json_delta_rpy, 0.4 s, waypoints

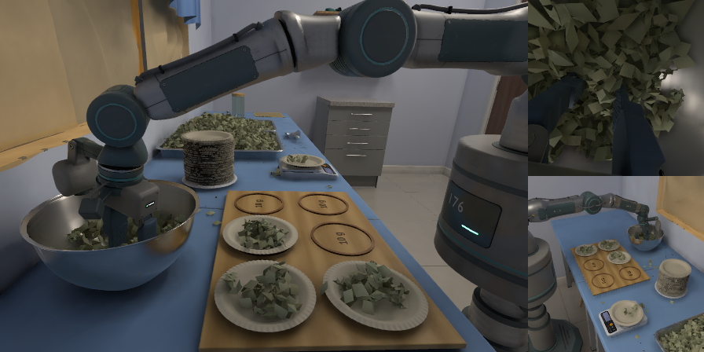R 838 72 34, 17 -9 -98, 88 -44 19, 48. Base. Camera 617 531 342, -6 -94 -33, -100 5 3

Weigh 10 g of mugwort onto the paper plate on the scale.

{"arm": {"position": {"x": -0.9, "y": 1.1, "z": 18.0}, "rotation": {"roll": -0.1, "pitch": -0.7, "yaw": -0.7}, "grip": 0.49}, "base": {"forward": 0.1, "left": -0.2, "turn_left": 0.0}}
